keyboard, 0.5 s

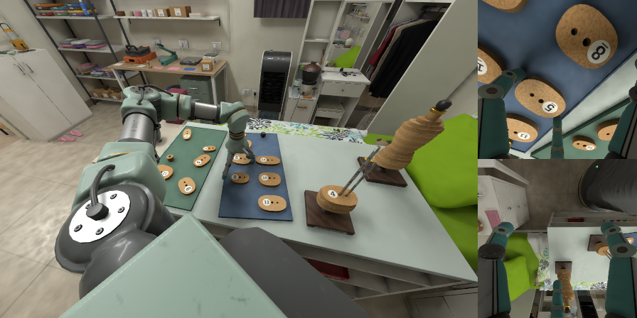R 569 115 -11, 0 100 0, -73 0 68, 142, tips 0 -82 147, 71 41 147, -71 41 147. L -7 522 498, 1 100 1, -47 2 -88, 142, tips 0 112 126, 56 -32 148, -58 -33 148. Base. Head 43 45. Camera 546, 0 71 71, 100 0 0

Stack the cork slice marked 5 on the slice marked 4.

L> x20 index -10 5 -3 middle 12 6 -3
